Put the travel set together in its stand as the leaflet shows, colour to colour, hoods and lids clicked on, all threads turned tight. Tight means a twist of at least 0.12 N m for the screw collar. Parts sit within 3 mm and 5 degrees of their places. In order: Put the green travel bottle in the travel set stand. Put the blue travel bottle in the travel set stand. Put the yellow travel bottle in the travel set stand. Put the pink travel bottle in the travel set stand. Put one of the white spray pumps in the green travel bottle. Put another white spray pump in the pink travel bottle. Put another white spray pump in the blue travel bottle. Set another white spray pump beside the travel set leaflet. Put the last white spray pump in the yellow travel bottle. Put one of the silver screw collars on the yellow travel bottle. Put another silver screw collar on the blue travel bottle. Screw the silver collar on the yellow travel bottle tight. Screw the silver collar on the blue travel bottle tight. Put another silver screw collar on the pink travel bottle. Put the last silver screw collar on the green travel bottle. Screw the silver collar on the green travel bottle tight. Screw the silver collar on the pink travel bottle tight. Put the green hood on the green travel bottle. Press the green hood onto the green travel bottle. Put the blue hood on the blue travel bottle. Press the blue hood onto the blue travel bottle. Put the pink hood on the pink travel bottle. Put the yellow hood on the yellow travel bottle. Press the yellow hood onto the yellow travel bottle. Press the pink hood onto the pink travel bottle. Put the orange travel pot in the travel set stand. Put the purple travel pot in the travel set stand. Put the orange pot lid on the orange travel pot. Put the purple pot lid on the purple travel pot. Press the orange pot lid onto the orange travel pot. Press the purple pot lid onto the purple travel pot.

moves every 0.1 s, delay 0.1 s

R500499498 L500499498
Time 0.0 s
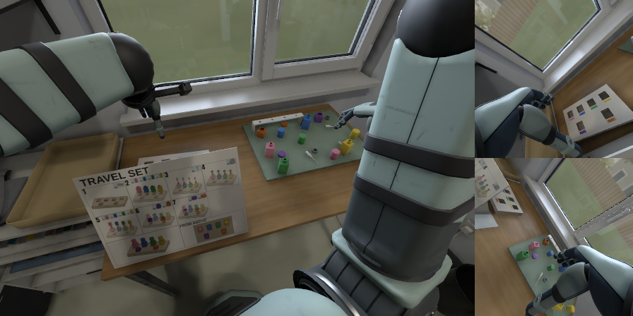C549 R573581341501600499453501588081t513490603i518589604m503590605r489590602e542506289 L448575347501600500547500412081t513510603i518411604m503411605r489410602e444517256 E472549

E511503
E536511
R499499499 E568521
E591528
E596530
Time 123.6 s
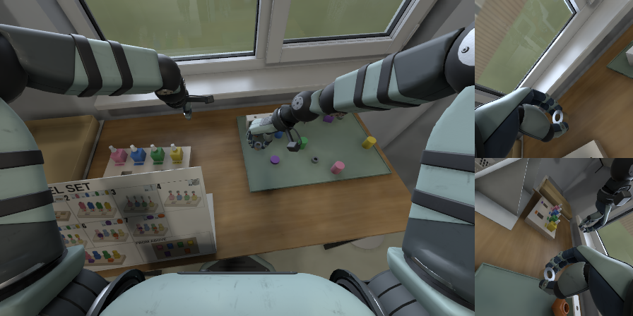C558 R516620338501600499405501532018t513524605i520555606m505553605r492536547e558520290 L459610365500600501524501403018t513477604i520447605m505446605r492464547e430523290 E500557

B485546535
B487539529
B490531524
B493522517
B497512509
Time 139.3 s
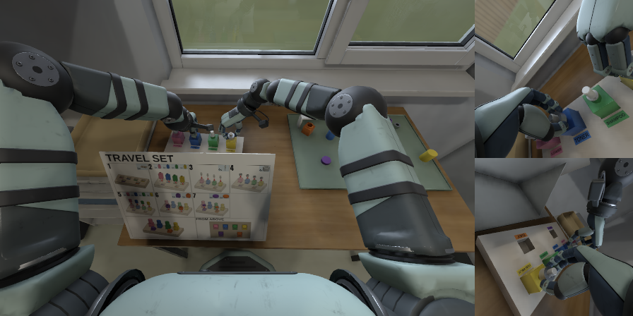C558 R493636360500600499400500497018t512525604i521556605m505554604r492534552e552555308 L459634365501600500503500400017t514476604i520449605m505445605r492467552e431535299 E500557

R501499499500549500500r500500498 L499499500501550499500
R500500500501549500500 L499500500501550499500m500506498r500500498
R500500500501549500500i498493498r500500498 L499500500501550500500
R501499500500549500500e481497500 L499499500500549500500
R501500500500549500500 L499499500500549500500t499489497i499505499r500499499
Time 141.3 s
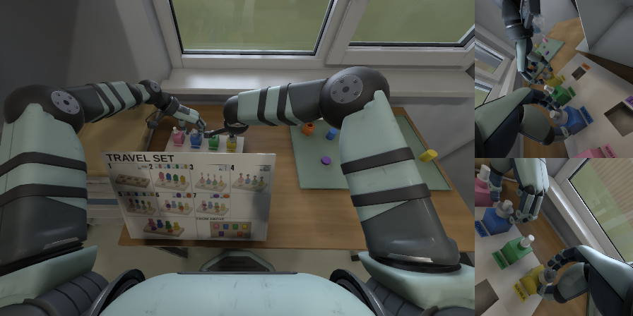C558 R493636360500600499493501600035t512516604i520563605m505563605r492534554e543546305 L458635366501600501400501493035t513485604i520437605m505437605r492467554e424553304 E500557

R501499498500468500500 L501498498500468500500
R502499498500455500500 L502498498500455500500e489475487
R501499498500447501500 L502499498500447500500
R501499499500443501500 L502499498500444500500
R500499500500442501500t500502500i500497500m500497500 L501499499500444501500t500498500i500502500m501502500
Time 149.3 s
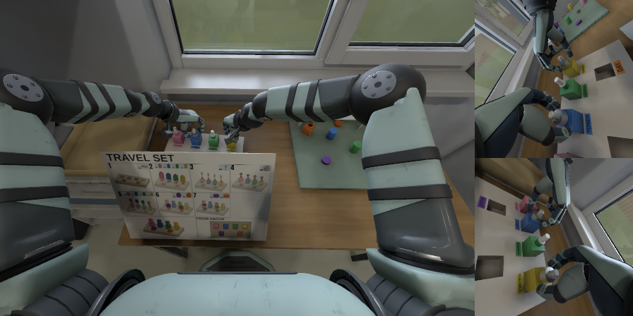C558 R493636360500600498436501577035t513516604i520563606m505563606r492534555e555546306 L459635365501600500424501435035t513484604i520437605m505437605r492467555e420542299 E500557

R501499500500443500500t500505500i500494500m500494500 L501499499501444501500t499496500i500504500m500505500
R500499499500444500500t500505500 L501499499501445500500
R501499498500451500500t500505500i500494500m500494500 L501498500501451500500t500496500i500504500m500505500
R500499498500457500500t500504500i500494500m500494500 L501498500500458500500t500497500i500504500m500505500e536507511
R500499498500466500500t500504500i500494500m500494500 L501499499500466500500t500497500i500504500m500505500
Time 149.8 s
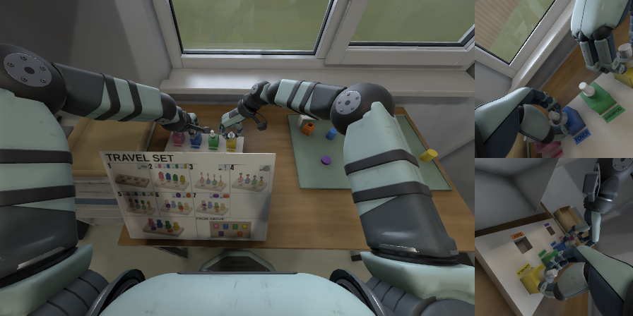C558 R493636360500600499401500489024t513521605i520557606m505557606r492534555e551557309 L459635365501600501510501401026t512481604i520441605m505442605r492467556e432536300 E500557

R500499497500482500500t500499500i500498500m500494500 L500500498500480500500t500497500i500504500m500505500
R501499497500495500500t500504499i500497499m500499499 Lt500501500i500504500m500499500
Rt500509498i499496498m500498498r500500499 Li500504500m500499499
R501499498500504500500r500500497 L500499499500504501500i500504500
R501499498500512500500i499496499m500497499 L500500499500513501500t500498500i499500500m500502500
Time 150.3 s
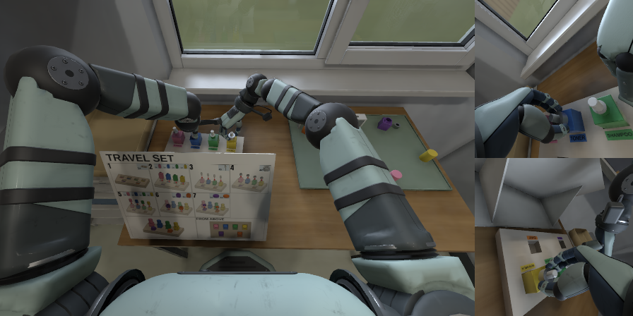C558 R493636360500600499409499459020t513522605i520554606m505553605r492534555e544566309 L459635365501600501541500409022t512480604i520447605m505444605r492467556e440538302 E500557

R501499498500524500500t500509498i499495499m500496499 L500500499500524500500t501493499i499501499m500504499r500499499
R501499498500537500500i499494499r500500498 L499500499500536500500t501494499r500500497
R500499498500545500500m500495498r500500498e526472496 L499499499500545500500t500494499i500502499
R500499498500548500500t502510498r500500498 L499499499500549499500t499494499i500503499m500503499r500500498
R501500499500549500500r500500498 L499499500500549499500t499493498m500504499r500500498
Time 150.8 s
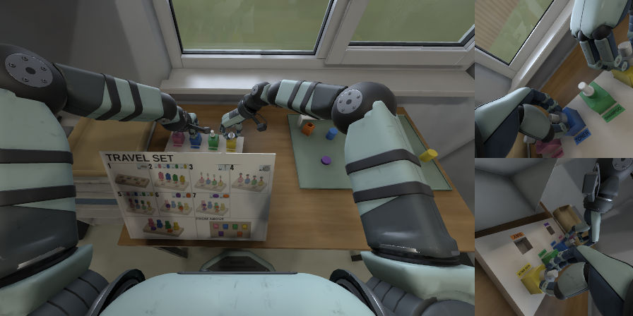C558 R493636360500600499400500508019t512523604i520554606m505553605r492534551e554553308 L459635365500600500493500400019t514478604i520447605m505446605r492466553e429536299 E500557

R501500499500549501500t502512497i499494498m500494498r500500498 L499500500501549499500t499492498i499504499r500500498
R501500499500549500500r500501498 L499500500501549500500t499491498m499505498r500500498
R501500499500549500500r500501498 L499499500501549500500i499504499m499506498r500500498
R500500500501549500500e474500500 L499499501500549500500t499490498i499505499m500507498r500500498
R501500500501549500500 L500499500500549500500r500500498
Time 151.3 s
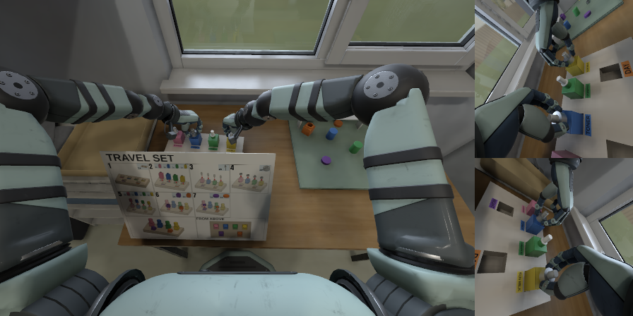C558 R493636360500600498442501582018t512523605i520554605m505553605r492535548e554545306 L459635366501600501419501442018t513477604i520448605m505446605r492466550e420543300 E500557

R501500499500542500500t502507498i500496499m500497499 L500500499500542500500t499494499i500503500m500504499r500500499
R501500499500523500500t500501500i500499500m500499500 L500500498500523500500t500499500i500500499m499500500r500500501
R501500499500506500500t500499500i500501500m500501500 L500500498500506500500t500500499i500499500m499499500
Lt500501500i500499500
Rt500499500i499501500m500501500 Li500499500m500499500
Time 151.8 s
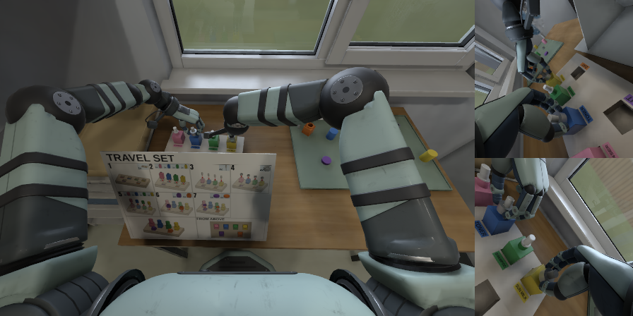C558 R493637360500600499493501600021t512521605i520555606m505554606r492535548e543547306 L458635366501600501400501494020t513478604i520447605m504445606r492466550e424553304 E500557

Ri500501500m500501500 Lt500501500i500499500m500499500
Rt500496500i500505500m500504500 L501499499500499500500t500504500i500495500m500495500
Rt501493500i500509500m500509500r500499504 Lt500506500i500491500m500493499r500500502
Rt501495500i500507500m500507500r500499505 Lr500500504
Rr500500506 Lt499502500m501497500r500500504
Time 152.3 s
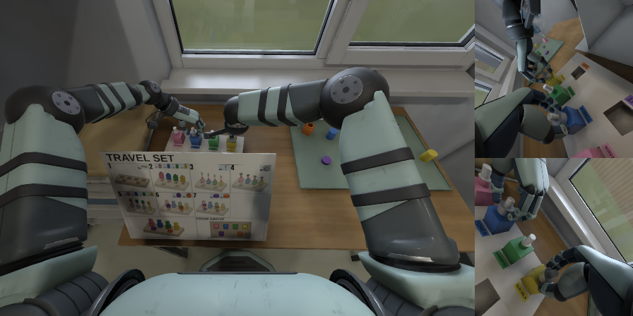C558 R493637360500600499493501600029t512518605i520560606m505559606r492535548e543547305 L458635366501600501400501493028t513482604i520442605m504440605r492466550e424553304 E500557

Rr500500504 Lr500500503
R501499499500494500500r500500503 L501499499500494500500r500500502
R501499499500480500500 L502499498500480500500
R501498499500465500500 L502499498500465500500
R502498498500453500500 L502498497500453500500e489474487
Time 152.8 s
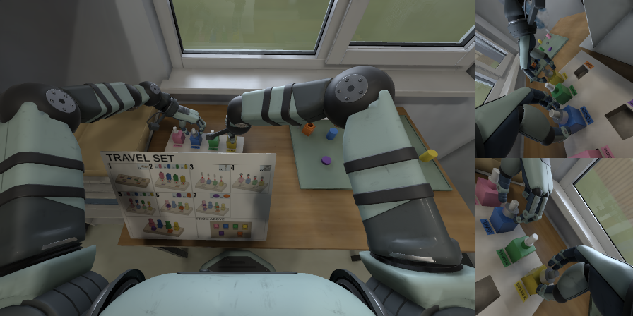C558 R493637360500600499481501598036t512515605i520564606m505563606r492534555e546546305 L459635366501600501402501481034t512484604i520437605m505437605r492466555e423550303 E500557

R501498499500446501500 L502498497499446500500
R501499500500443501500 L502499498499444501500
R500499500501442501500t500503500i500496500m500496500 L501500499500444501500t500497500i500502500m500503500e514486499
R501499500501443500500t500506500i500494500m500494500 L501499499501443501500t500495500i500504500m500505500
R500500499500446500500i500494500m500494500 L501498499501446500500m500505500
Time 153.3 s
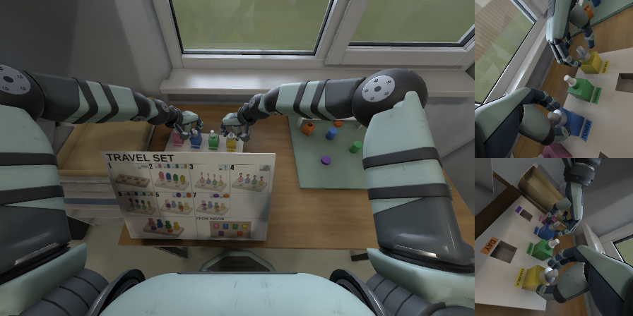C558 R493636360500600499406500533033t513516605i520562606m505561606r492534555e556551308 L459635365501600500467500406032t512483604i520438605m505439605r492466555e425537299 E500557

R500499498500452500500t500505500i500493500m500494500 L501498499501452500500t500496500i500504500m500505500
R500499498500458500500t500505500i500493500m500494500 L501499500500458500500t500496500i500504500m500505500
R500499498500467500500t500505500i500493500m500494500 L501499500500467501500m500505500
R501500497500483500500t500500499i500498499m500494499 L500499499500482501500t500501500i500504500m500501499
R501499497500495500500t500505499i499496499m500498499 Li500504500m500500499
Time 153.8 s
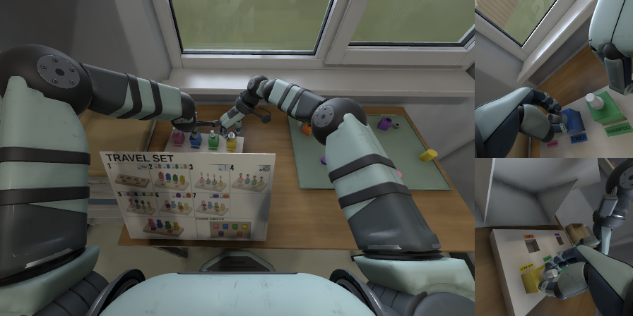C558 R492636360499600499407499463020t513522605i521555606m505553606r492534555e545565309 L460635365501600501536500407022t512478604i520444605m505444606r492466555e439538302 E500557

Rt501510497i499494498m500498498r500500498
R501499497500505500500m500499499 L500500498500505500500i500504500
R501499498500514500500r500500497 L500500499500513500500i500504500
R501499499500525500500m500498499 L500500499500525500500t500496500i499501500m500502500
R501499498500538500500t501508498r500500498 L499500499500537500500t501493499i499501499m500503499r500500498
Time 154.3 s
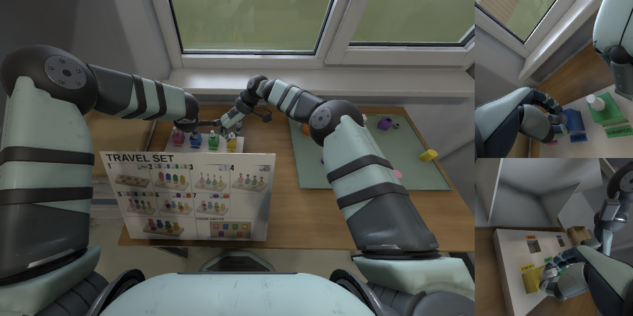C558 R493636360500600499406499467018t512523604i521554606m505552605r492534553e546563309 L459635365501600501533500406021t512480604i520448605m506444605r492466555e439537302 E500557

R501499498500546500500m500497499r500500498e528471495 L499499499500546499500
R501499498500549500500 L499499499500549499500t500494499i500502499r500500497
R501500499500549500500r500500498 L499499500501549500500t499494498i500503499m500503499
R501500499500549500500t503509498i498493498r500500498 L500499500501549500500t499493498m500504499r500500498
R500500499500549500500t503508498i498494498r500500498 L500499501501550499500t499492498i499504499r500500498
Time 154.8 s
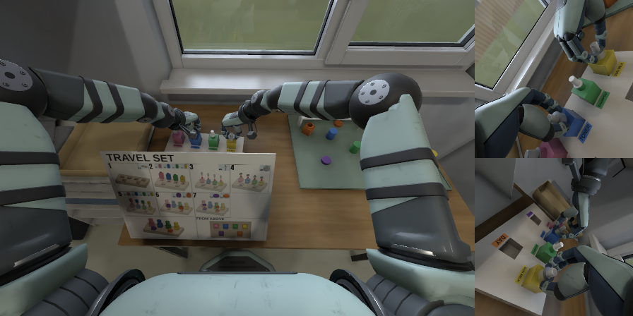C558 R493637360500600499410501543018t512523604i521554606m505552605r492534550e558549307 L459635365500600500458500409018t514477604i520448605m505445605r492466552e423538298 E500557

R500500499500549500500r500501498 L499499501500550499500t499491498m500505498r500500498
R500500500500549500500e473501500 L499500500500549500500r500500498
R500500500500549500500t503510498i499493498 L500500499501549500500t499491498i499505499m499507498r500500498
R501500499501539500500t501506499i500496499m500498499 L500499499501540500500t499495499i500503499m500504499r500500499
R500499499501520500500t500501500i500499500m500499500 L500499499500520500500t500499500i501500500m501500500r500500501
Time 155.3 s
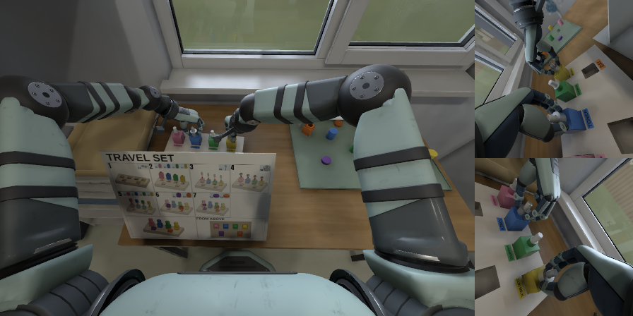C558 R493637360500600499483501599018t512523604i520554606m505552605r492535548e545547306 L459635366501600501401501484017t513477604i519449605m505445605r492466549e423552304 E500557

Rt500499500i500501500m500501500r500499501 Lt500501500i500499500m500499500
Li500499500m500499500
Rt500499500i499501500m500502500 Lt500501500i499499500m500499500
Ri499501500 Li500498500m500498500
Rt500495500i500505500m500505500 Lt500504500i500495500m500495500
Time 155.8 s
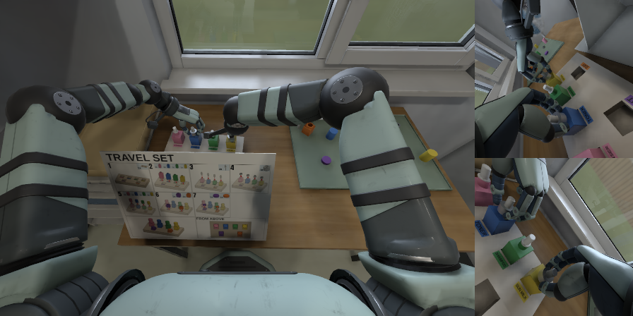C558 R493636360500600499493501600022t512520604i520555606m505554605r492534548e543547306 L458635366501600501400501493021t514479604i520447605m506443605r492466550e424553304 E500557

Rt501493500i500508500m500509500r500500503 Lt499507500i500491500m500494500r500500502
Rt501494500r500500504 Lt499506500r500500504
Rt501498500r500499505 Lt499503500i500495500
R501499498500498500500r500500504 L501499498500498500500r500500503
R501500498500486500500t500501500 L501499498500486500500i500499500
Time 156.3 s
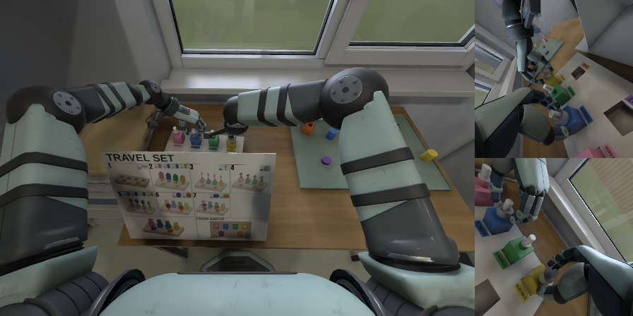C558 R493637360500600499493501600036t512515604i520563606m505563605r492533553e543547306 L459635366501600501400501493035t513485604i520438605m506437605r492466554e424553304 E500557

R502500499500470500500 L501499498500470500500
R502499499500457500500r500500501 L502499497500457500500e487475487
R502498499500448500500 L503499497500448500500
R501498499500444501500 L502499497500445501500
R500499500500443501500t500501500i500497499m500498500 L501499498500444501500t500498500i500501500m500502500
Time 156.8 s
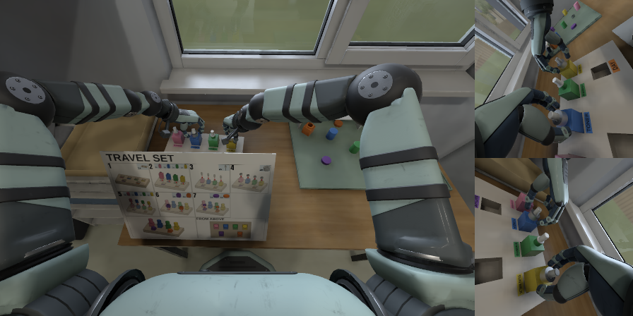C558 R493637360501600499433502574036t513515604i520564606m505563605r492534555e557547306 L459635365501600500427501432035t513485604i520437605m506437605r492466555e420541298 E500557

R500499500501443501500t500505500i500493499m500495500 L501499499500444500500t500495500i500504500m500505500
R500499500501443500500m500495500 L501499500500444500500t500495500m500505500
R501499499500449500500t500505500m500495500 L501499500500449500500t500495500i500504500m500505500e537500511
R500499498500456500500t500504500i500496500m500495500 L501498500501456501500t500496500i500504500m500505500
R500499498500463500500t500504500m500495500 L501499499501462500500t500496500i500504500m500505500
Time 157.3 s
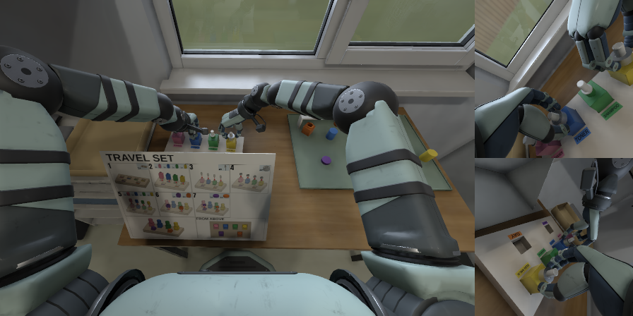C558 R493637360500600499400500494025t513520604i520557605m505558605r492534555e551556309 L459635365501600500505500400026t513480604i520441605m506442605r492466555e431536300 E500557

R500499498500476500500t500504500i500496500m500495500 L501499499500476500500t500496500i500504500m500506500
R501499497t500499500i500501500m500495500 L500499498500490500500t500501500i500504500m500501499
Rt500502500i500499500m500499500 Li500504500
R501499497500502499500t500508498i499497499m500498498r500500499 L500499498500502500500i500504500
R501499498500510500500t501514496i499494498m500496497r500500497 L500500499500510500500
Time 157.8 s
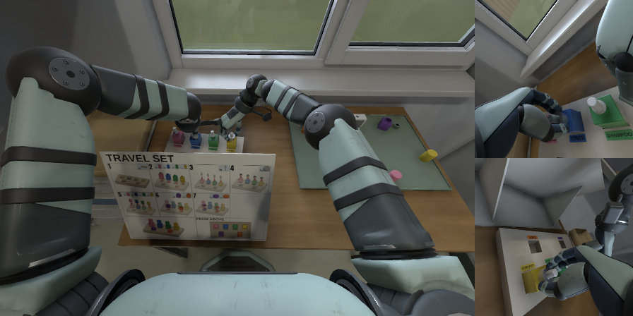C558 R492637360499600499409499459021t513521605i520556605m505552606r492534555e544567309 L460635365501600501541501409021t512480605i520447605m506444605r492466555e440538302 E500557

R501499498500520500500t500511497i499495499m500496498 L500500499500519500500t501493499i500501499m499503499
R501499498500529500500m500495499 L499500499500529501500t501490498i499502499m499505499r500500498
R501499498500535500500t501509498r500500498e523475497 L499500499500535500500t500492498m500503499
R501499498500539500500t502509498m499494498r500500498 L499499499500538500500t499493498i499503499m500504499r500500497
R501500498500540500500r500500498 L499499499500539500500t499492498i499505499m500505498
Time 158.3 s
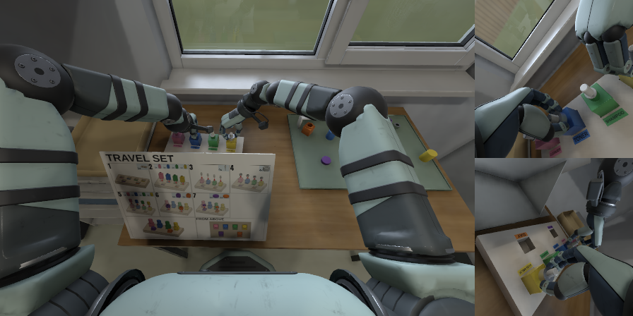C558 R493637360500600499400500497018t512524604i520555605m506553606r492534552e552556309 L459636365501600501503501400018t514477604i520447605m505445605r492466554e431536300 E500557

R501500499500540500500 L500499500500541500500t499491498m500506498r500500498
R501500499500541500500m500495498r500500498 L500499500500542500500t499489497i499505498r500500498
R501500499500541500500e500493498 L499499500501542500500t499487497i499506498m500507498r500500498
R500499499501541500500t504510497i499494498r500501498 L499499500501542499500t499487496m500507497r500500498
R500500499501542500500t505511497i499493498m500495498 L500499500500542499500r500500498
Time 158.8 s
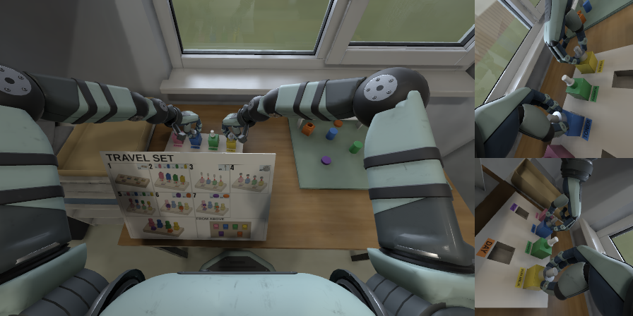C558 R493637360500600498423501564017t510524604i520555605m505552605r492534549e557547306 L459635365500600500436500423017t514477604i519448605m505446605r492466551e420540298 E500557

R500500499500542500500t505512497i499492498 L500499500500541500500t497488496r500499498
R500500499500542500500t505511497i499491497r500501499 L500499499501541500500
R499500499500539500500t504508498i499493498m500499500 L500499499501539500500t495491498i500505499m500505499
R498500499500524500500t501501500i500498500m500501501 L499500500500524500500t499498500i500499500m500502500
R497500499500508500500t501498500i500502500r500499501 Lt500501500i500497501m500499500r500501501
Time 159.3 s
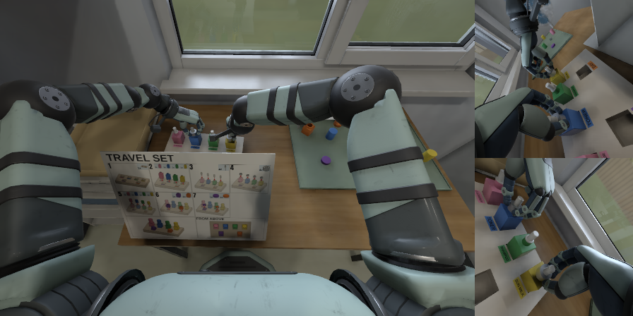C558 R494637360500600499486501599010t509528603i520554605m505547603r492535547e545547306 L459635366501600501401501486014t517475604i519451604m505446605r492465548e423551304 E500557

R498500499t502497500m500502500 Lt499502500i500497500
Rt502497500i500503500m500502500 L501500500t498503500i500497500
Rm500503500 Lt498502500m500499500
Rt502497500i500504500m500504500 Lt498504500i500496500m500497500
Rt503492501i500507500m500510501r500500502 Lt498507500i500491500m500493499r500500502
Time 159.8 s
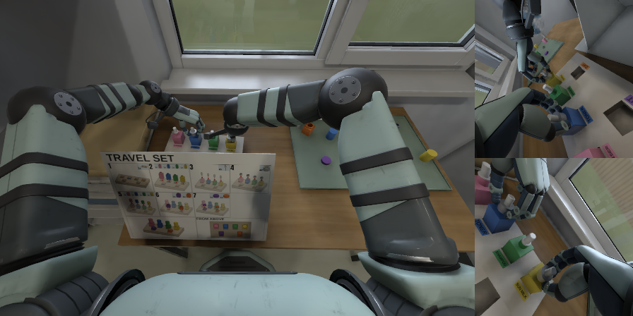C558 R493637360500600499493501600018t509523603i520557605m505550604r492534548e543547306 L458636366501600501400501494020t518478604i519446605m505444605r492466549e424554304 E500557

Rt504490501i500505500m500511501r500500504 Lt497506500m500493500r500500504
Rt504491501m500509501r500499505 Lt497504500r500500504
Rt502498500r500500504 Lm500498501r500500504
Rt500501500r500500503 Lt498501500
Rm500501500
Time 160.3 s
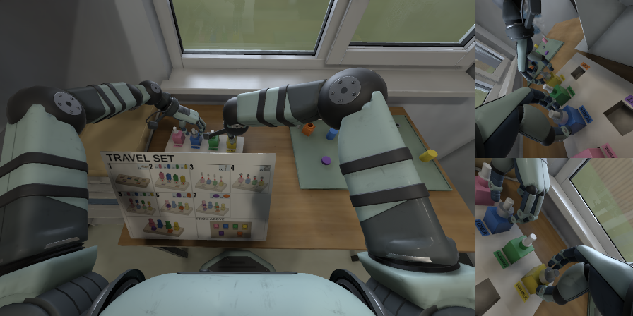C558 R493637360500600499493501600036t513513604i520563605m505562605r492534553e543547305 L458636366501600500400501493035t514484604i519438605m505437605r492467553e424554304 E500557

R501492499 L501491498r500500501
R501479499r500500501 L501477498
R512471501500495501500t500499500i500502500m500502500 L507465492500494500500t500501501i501498501m500499500
R530472504500487501500e543483496 L517460481500484501500e495454480
R549479508500480500500 L528459471500474501500t500501500e496444471
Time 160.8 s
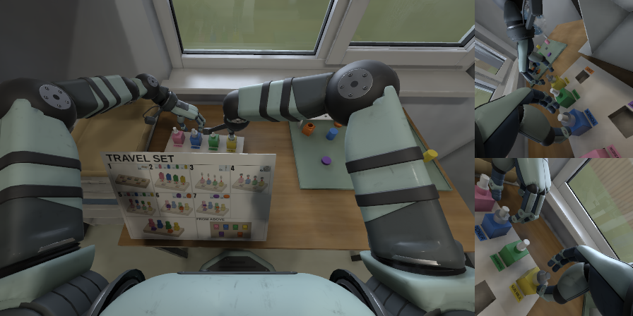C558 R495630360500600499491501600036t513515604i520563605m505563605r492534555e546542304 L460628365501600500400501490036t513485604i519437605m505436606r492467555e424547302 E500557

R559485511501475500500 L535461464500468501500
R561488511501473500500 L538470460499466501500
R559490511500473500500 L539482458499467500500
R551491511500477500500 L534492461500471500500
R541493508501482500500 L526497469500478500500
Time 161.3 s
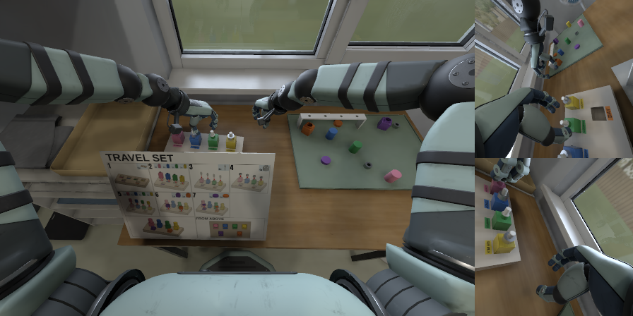C558 R522622366500600499450500587038t512514604i520564605m505565605r492534555e576538299 L476611348500600500420500440038t513486604i520435606m505435606r492467555e425520286 E500557

R526495505501488500500 L517499480500486500500
R511497502 L507500491
hold
hold
L499500499
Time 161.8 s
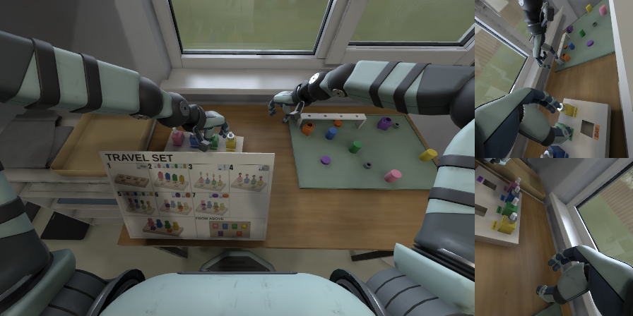C558 R534620369499600500435500576038t512514604i520564605m505565605r492534555e584539296 L484610339500600500436500424038t513486604i520435606m505435606r492467555e431514282 E500557

hold
hold
R499499498 L500500499
hold
R498499499
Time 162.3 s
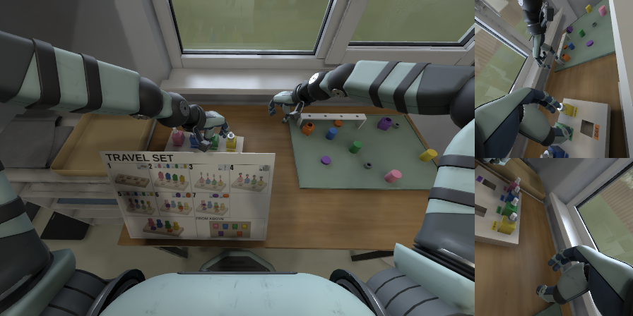C558 R534620369500600500436500576038t512514604i520564605m505565605r492534555e584539296 L484611339500600500435500424038t513486604i520435606m505435606r492467555e432514282 E500557

hold
hold
hold
B500495500
B500487500
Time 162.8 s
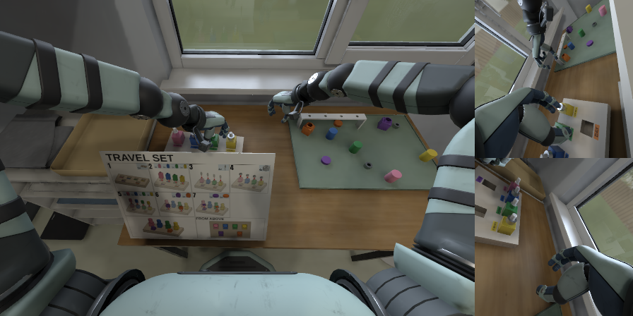C558 R534620369500600500436500576038t512514604i520564605m505565605r492534555e584539296 L484611339500600500435500424038t513486604i520435606m505435606r492467555e432514282 E500557

B500478500
B500469500
B500460500
B499453500
B499447500
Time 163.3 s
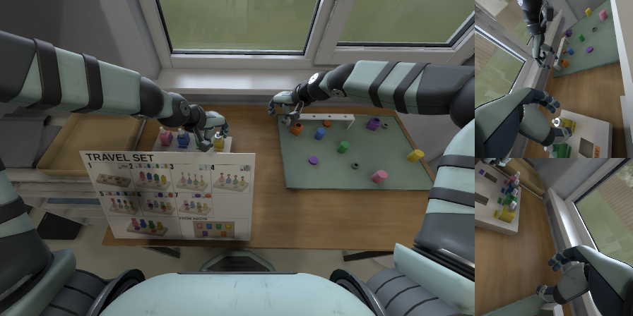C558 R534620369500600500436500577038t512514604i520565605m505565605r492534555e582539296 L485611339500600500435500424038t513486604i520435606m505435606r492467555e430514282 E500557

B499442500
B500437500
B500434500
B499433500
B499433500
